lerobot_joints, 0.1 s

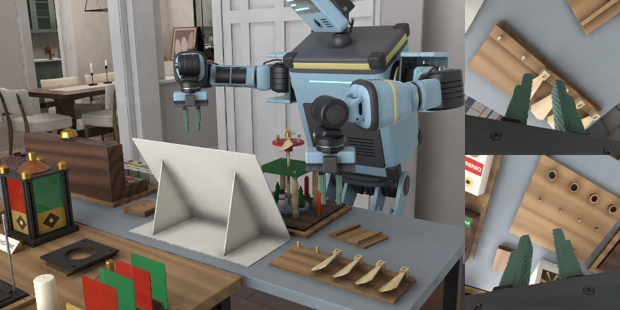R joints 114 80 -78 120 96 -101 3, 390 -400 233, 0 0 -100, -61 79 0, 26. L joints 117 31 -99 70 -83 86 -115, 603 233 152, -4 1 -100, -45 89 2, 24. Torso joints 437. Base. Camera 1658 788 551, -76 -61 -24, -62 78 -4
{"right_j1.pos": 113.9, "right_j2.pos": 79.7, "right_j3.pos": -78.0, "right_j4.pos": 120.0, "right_j5.pos": 96.5, "right_j6.pos": -101.0, "right_j7.pos": 3.1, "right_grip.pos": 23, "left_j1.pos": 117.2, "left_j2.pos": 31.2, "left_j3.pos": -99.4, "left_j4.pos": 70.4, "left_j5.pos": -83.0, "left_j6.pos": 86.4, "left_j7.pos": -114.6, "left_grip.pos": 22, "t1.pos": 437.1, "forward.pos": 0.0, "left.pos": 0.0, "turn_left.pos": 0.0}

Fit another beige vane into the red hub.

{"right_j1.pos": 113.8, "right_j2.pos": 79.7, "right_j3.pos": -78.1, "right_j4.pos": 120.0, "right_j5.pos": 96.4, "right_j6.pos": -101.0, "right_j7.pos": 3.1, "right_grip.pos": 23, "left_j1.pos": 112.3, "left_j2.pos": 29.8, "left_j3.pos": -100.0, "left_j4.pos": 63.0, "left_j5.pos": -84.6, "left_j6.pos": 82.4, "left_j7.pos": -140.4, "left_grip.pos": 22, "t1.pos": 437.4, "forward.pos": -0.1, "left.pos": -0.1, "turn_left.pos": 0.0}
